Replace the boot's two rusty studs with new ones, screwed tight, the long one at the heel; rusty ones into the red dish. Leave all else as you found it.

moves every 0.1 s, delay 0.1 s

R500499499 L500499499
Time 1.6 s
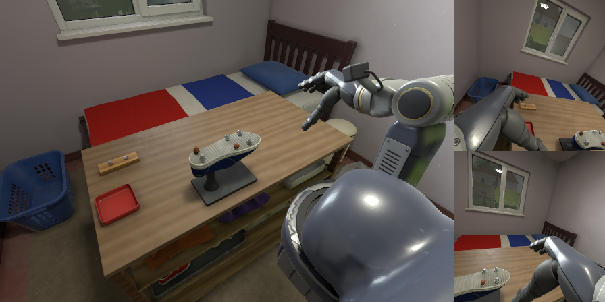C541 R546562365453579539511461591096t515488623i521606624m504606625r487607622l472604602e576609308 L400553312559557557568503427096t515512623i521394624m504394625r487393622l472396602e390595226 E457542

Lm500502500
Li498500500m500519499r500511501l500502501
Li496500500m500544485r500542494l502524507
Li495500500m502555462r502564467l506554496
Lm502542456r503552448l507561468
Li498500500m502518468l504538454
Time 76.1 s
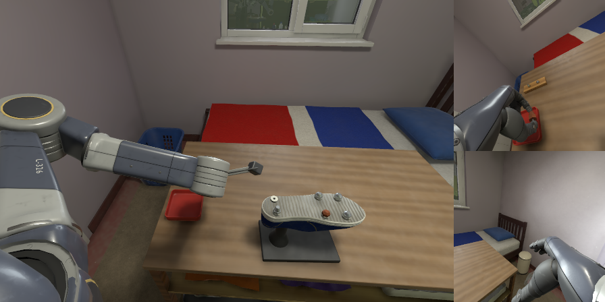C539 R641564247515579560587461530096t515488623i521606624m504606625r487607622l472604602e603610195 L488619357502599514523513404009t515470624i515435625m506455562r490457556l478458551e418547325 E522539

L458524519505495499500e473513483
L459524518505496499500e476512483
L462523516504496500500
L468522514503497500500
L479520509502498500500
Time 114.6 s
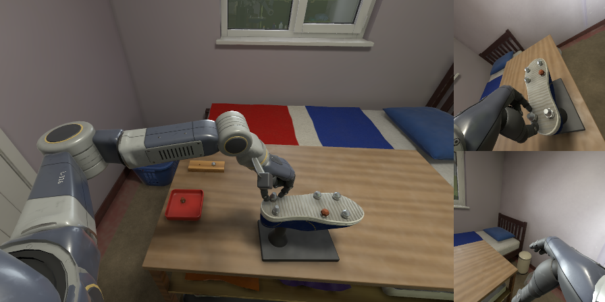C539 R641563247515579560587461530096t515488623i521606624m504606625r487607622l472604602e603610195 L530609341500600500409500458014t515473624i515433626m506455571r490460565l478461557e428560331 E522539

L499499500500456500500r500500501
L500499499500451500500m500500502l500500502
L500500500500448500500l500500501e551488509
L499500500500447500500m500501501
L499499499500447500500e557494502
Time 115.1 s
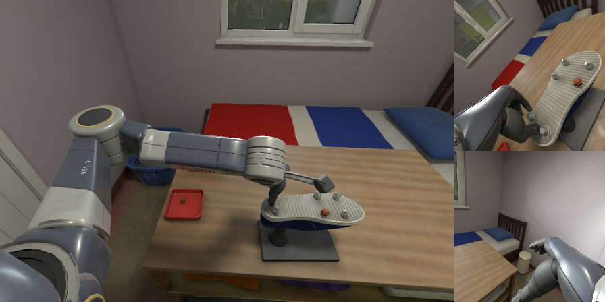C539 R641563247515579560587461530096t515488623i521606624m504606625r487607622l472604602e603609195 L530608342500600500476500403014t515473624i515433626m506456574r490460566l479461560e450554335 E522539

L498500498500447501500e557479496
L498500499500446501500e552465490
L498499499500446501500e548463484
L499498499500457500500e536474485
L500498499500478500500
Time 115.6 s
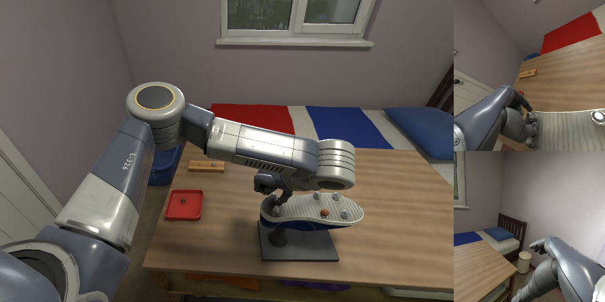C539 R640564247515579560587461530096t515488623i521606624m504606625r487607622l472604602e602610195 L530609341499600500568501427013t515473624i515433626m506457574r490460566l479461560e475540330 E522539

hold
hold
Lt500495500i500506500
hold
Lt500495500i501506500
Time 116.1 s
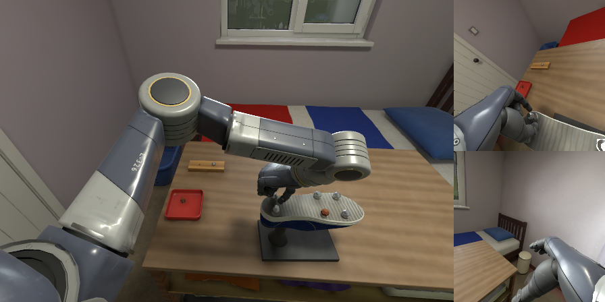C539 R640563247515579560587461530096t515488623i521606624m504606625r487607622l472604602e603610195 L530608341499600500576501435010t515471624i515435626m506457574r490460566l479461560e476540330 E522539

Lt500495500i501507500
Lt500496500i500502500
Lt500495500i500501499
Lt500496499i501508498
Lt501492497i502513496m500500497r500499498l500499498
Lt501488495i503517494r500500497l501500497
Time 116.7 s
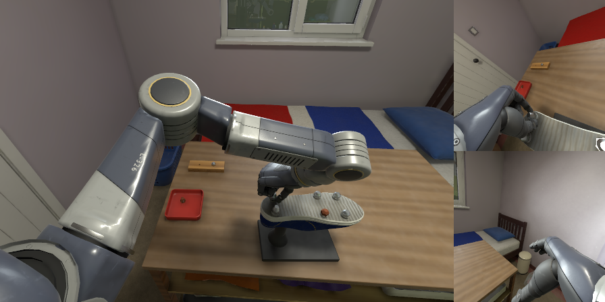C539 R640563247515579560587461530096t515488623i521606624m504606625r487607622l472604602e603610195 L530608341499600500576501435004t515466625i515438626m506457574r490460566l479461560e476540330 E522539

Lm500500497l501500497
Li502515495m500500497r500500497l501499497
Lt501487496m500500497r500500497l501500498
Lm500500497r500500497l500500498
L499499499m500500497r500500497l500500498
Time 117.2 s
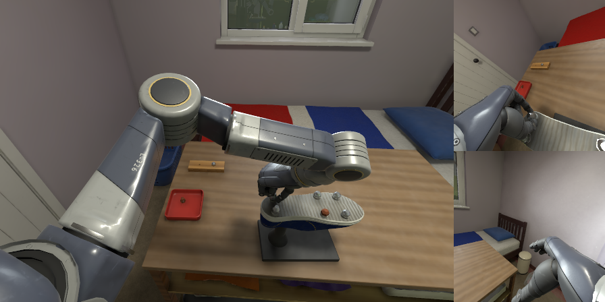C539 R641563247515579560587461530096t515488623i521606624m504606625r487607622l472604602e603610195 L530608341499600500576501435003t515466624i515440626m506456569r490460561l479460555e476540330 E522539

hold
L499499499500510499500m500500497r500499497l500499498e494494500
L499499499500531499500
L499499499500547500500t501488496m500500497l500499498e467485503
L498499499500552500500m500499498r499499499
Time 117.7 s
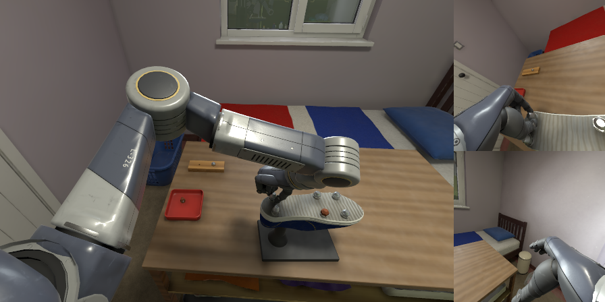C539 R640563247515579560587461530096t515488623i521606624m504606625r487607622l472604602e603610195 L530609341500600500552500415003t515466624i515440626m507456565r491459557l479459552e472538330 E522539

L498500499500553500500e450503506
L499500499499553500500
L499499499499552499500m500500499r500499499l500499499
L498499499500550499500e448508495
L498499498500547499500
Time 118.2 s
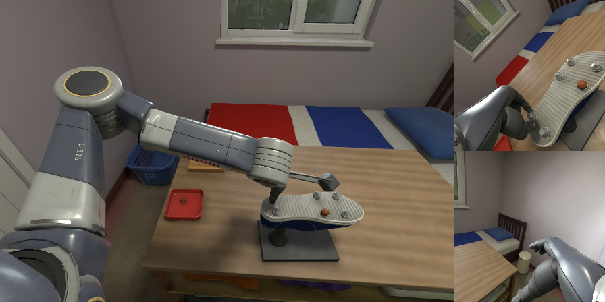C539 R641563247515579560587461530096t515488623i521606624m504606625r487607622l472604602e603610195 L530608341500600500457499410004t515466624i515440626m507455563r490458556l478458551e445538332 E522539

L499500498500542500500e466510494
L499500499500537500500
L499499499499535499500
L499499499499536499500
L499499500500536500500
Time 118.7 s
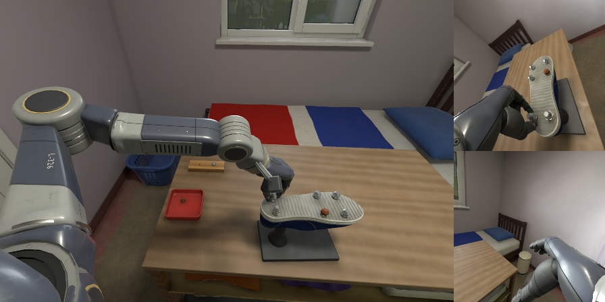C539 R641563247515579560587461530096t515488623i521606624m504606625r487607622l472604602e603610195 L530608341500600500407500463004t515466624i515440626m507455563r490458556l478458550e428545329 E522539

L499499500501537500500e503548506
L499499499501542500500e518562507
L499500500500547500500e530550507
L499500500500551500500
L499499499501549500500t500490498i502511497r500499500
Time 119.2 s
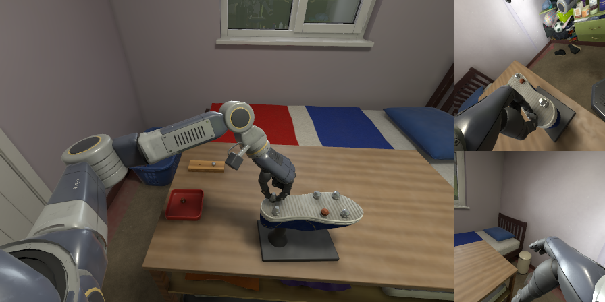C539 R641564247515579560587461530096t515488623i521606624m504606625r487607622l472604602e603610195 L530609341500600499413501549004t516467624i516440626m507455562r490458556l478458550e438573333 E522539

L499499499501531500500t500497499i501504499
Lt500501500i500499500r500501500
Lt500501500i499497500r500501500
L498500500500496500500t500503500i499496500
L499500500500477501500t500504500i499496500e480498497
